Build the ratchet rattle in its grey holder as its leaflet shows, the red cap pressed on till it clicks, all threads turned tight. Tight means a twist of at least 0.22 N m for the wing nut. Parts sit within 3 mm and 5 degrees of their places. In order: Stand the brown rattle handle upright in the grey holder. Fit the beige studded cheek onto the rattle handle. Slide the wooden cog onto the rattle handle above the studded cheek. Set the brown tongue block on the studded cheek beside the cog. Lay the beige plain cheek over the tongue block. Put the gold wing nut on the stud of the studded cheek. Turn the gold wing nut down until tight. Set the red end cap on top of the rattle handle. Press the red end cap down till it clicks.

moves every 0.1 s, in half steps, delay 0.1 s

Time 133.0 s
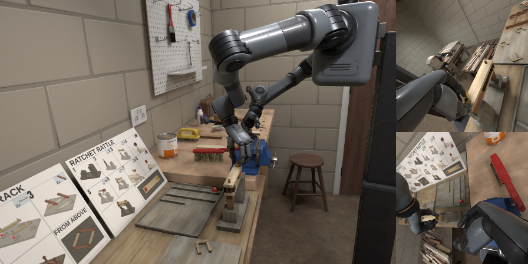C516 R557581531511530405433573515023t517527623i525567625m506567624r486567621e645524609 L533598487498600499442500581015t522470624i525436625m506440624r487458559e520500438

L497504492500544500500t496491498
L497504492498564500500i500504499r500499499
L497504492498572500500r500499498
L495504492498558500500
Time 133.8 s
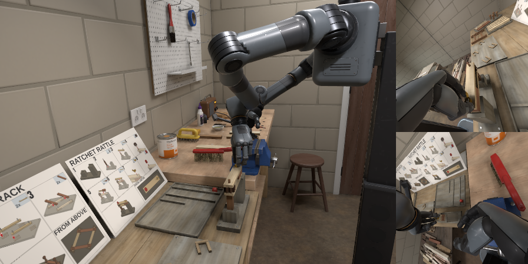C516 R558580531511530405433573515023t517527623i525567625m506567624r486567621e645524609 L534598487498600499489500599015t527471624i525437625m506441624r487458558e520500442

L492502497500500500500t491492498r500501501
L492502497500494500500r500501501
L492502497500484502500t491491498i500504499m500501500
L492500497500472502500t491490498r500500499
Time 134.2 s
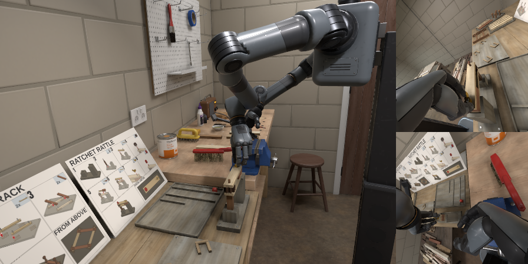C516 R558580531511530405433573515023t517527623i525567625m506567624r486567621e645524609 L533598487498600499483501599015t525470624i525436625m506440624r487459559e520500442

L494500499502464500500i500505499
L494500499502460500500i500504499r500499498
L496500498500464500500t496494498m500499500r500499500
L498500498500474500500t496499499i500501500m500496501r500501503
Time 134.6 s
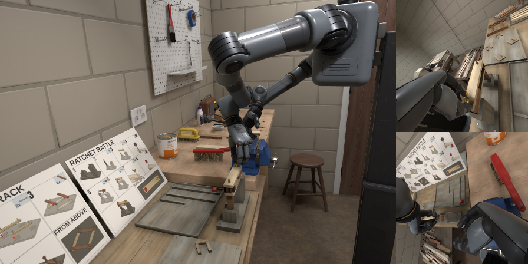C516 R557581531511530405433573515023t517527623i525567625m506567624r486567621e645524609 L533598487499600499458500591012t520467624i525436625m506441624r487458558e520500440

L498496498500478500500t497504500i500498500m500493501r500501505e499492494
L498490498500478500500t498506500i500497500m500493501r500501505
L495482507500474502500t498506500i500496500m500495500r500500506
L487472515502466502500r500501505
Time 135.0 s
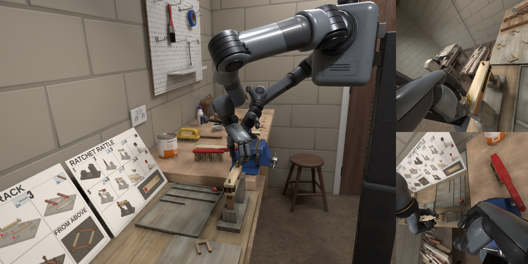C516 R557581531511530405433573515023t517527623i525567625m506567624r486567621e645524609 L532596487499600499443500582022t517472624i525434625m506434625r487459564e520499438

L472476529502456500500t500503500i500497500m500497500r500501503
L456492544500446500500t500502500
L445522557500442500500
L439552564500442500500
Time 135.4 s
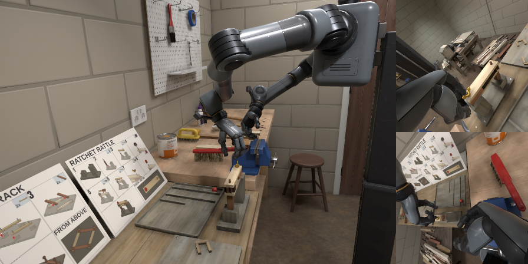C516 R557580531511530405433573515023t517527623i525567625m506567624r486567621e645524609 L524594496499600499417499555028t517475624i526431625m506431625r487460567e520500441

L443578557500448500500e505554560
L452596548502456502500e512562565
L465600535502468502500e522566562
L478594522502478502500e527564556
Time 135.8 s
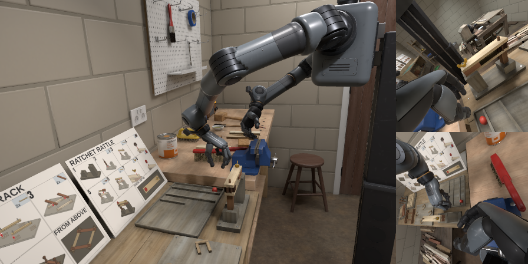C516 R557581531511530405433573515023t517527623i525567625m506567624r486567621e645524609 L513613507500600499403500525028t517475624i526431625m506431625r487460567e523513454

L487576511502488502500e524550546
L492550505500494502500
L496526502
L500510500
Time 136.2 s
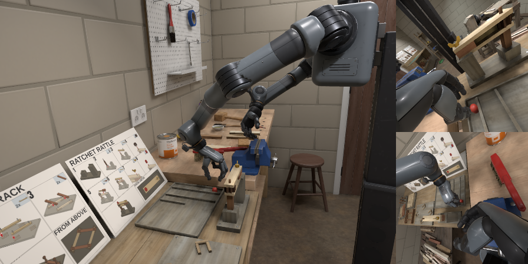C516 R557581531511530405433573515023t517527623i525567625m506567624r486567621e645524609 L511624509500600499402500518028t517475624i526431625m506431625r487460567e527521462

hold
hold
hold
hold
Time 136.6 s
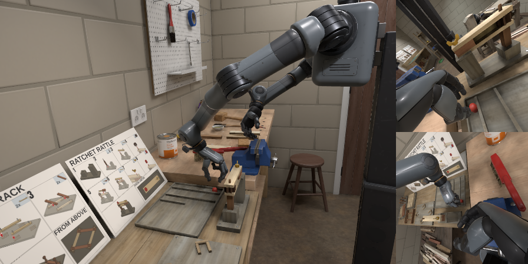C516 R557581531511530405433573515023t517527623i525567625m506567624r486567621e645524609 L511625508500600499402500519028t517475624i526431625m506431625r487460567e527521462

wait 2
L500506500
L498514498
L498524498
L498532500
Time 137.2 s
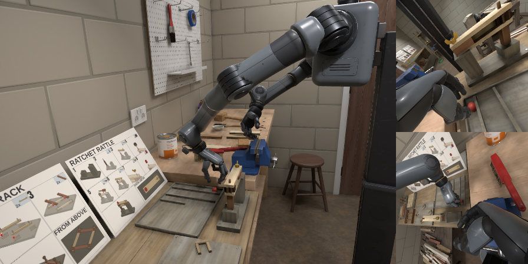C516 R557581531511530405433573515023t517527623i525567625m506567624r486567621e645524609 L511628508500600499402500519028t517475624i526431625m506431625r487460567e529523464

L498532500
L498528500
L500524500
L500518500
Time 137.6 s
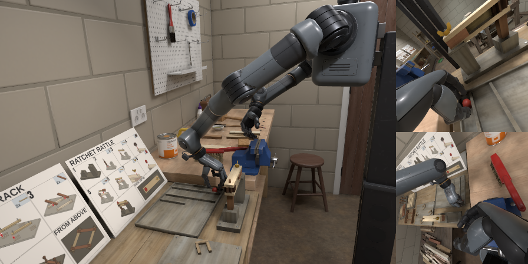C516 R557581531511530405433573515023t517527623i525567625m506567624r486567621e645524609 L511634508500600499402500519028t517475624i526431625m506431625r487460567e533528470

L500512500
L500508500
hold
hold
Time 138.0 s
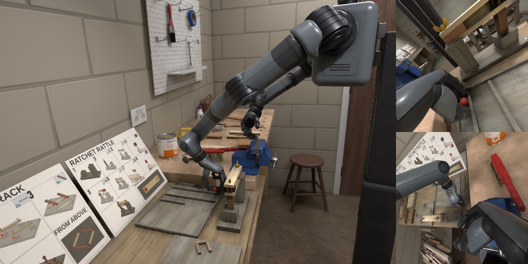C516 R557581531511530405433573515023t517527623i525567625m506567624r486567621e645524609 L511636508500600499402500519028t517475624i526431625m506431625r487460567e535530473

hold
Lt500494500i499506500m500505500
hold
Lm500505500
Lt500499500i500501500m500501500
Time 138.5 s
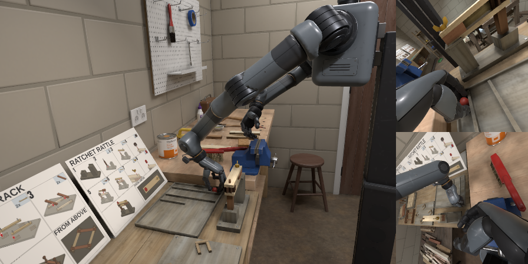C516 R557581531511530405433573515023t517527623i525567625m506567624r486567621e645524609 L511636508500600499402500519018t517470624i525436625m506436625r487460567e535530472

Lt501492498i500505499m500504499r500500499
Lt502483495i499509497m500508497r500500497
Lt502480494i499511497m500510496
Lt501484495r500500497
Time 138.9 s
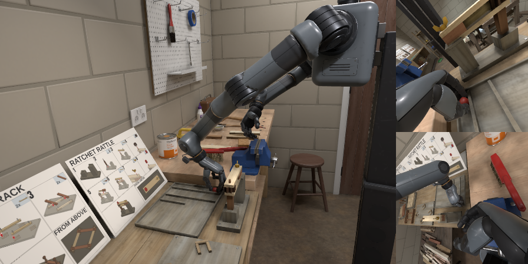C516 R557581531511530405433573515023t517527623i525567625m506567624r486567621e645524609 L511636508500600499402500519012t517467623i525438624m506438624r487460564e535530472

Lr500500497
Lt501487496i499508498m500507498r500500497
Lt501489497i500506498m500505498r500500497
Lt501491497i500505498m500504498r500500497
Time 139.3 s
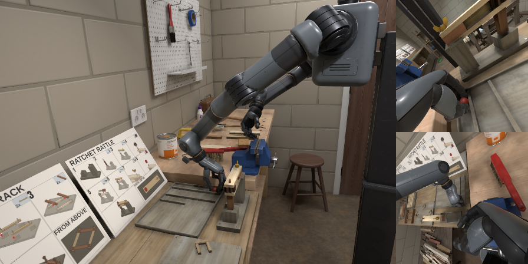C516 R557581531511530405433573515023t517527623i525567625m506567624r486567621e645524609 L511636508500600499402500519012t517467623i525439625m506438624r487460561e535529472

Lt501493498
L500498500t501495499i500503499m500502499r500499498
L500494500m500503499
L500478496502502498500t501492498i500504499r500499499
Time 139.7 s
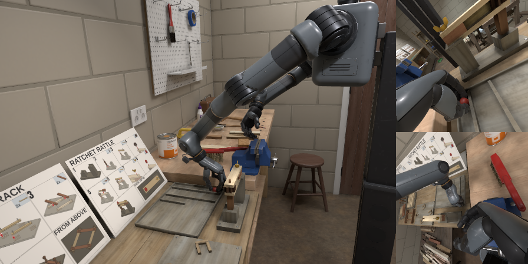C516 R557581531511530405433573515023t517527623i525567625m506567624r486567621e645524609 L511635508500600499402500519013t517468623i525439624m506438624r487459558e534529472

L501454490502506498500r500499499
L504430478500512500500m500504499e451442428
L509410461500520500500r500499499e450426416
L513402443500528498500e460422411
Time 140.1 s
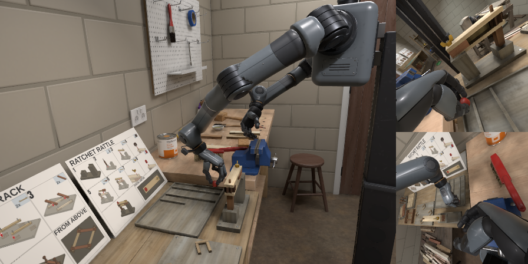C516 R557581531511530405433573515023t517527623i525567625m506567624r486567621e645524609 L511621504499600500404499528013t517468623i525438624m506438624r487458557e525518457

L515404426500536498500t501493498m500503499r500499499e472424412
L516410414500544498500t501494498e484426413
L518420404498550498500i500503499e494428416
L521430396498556498500r500500501e505434419
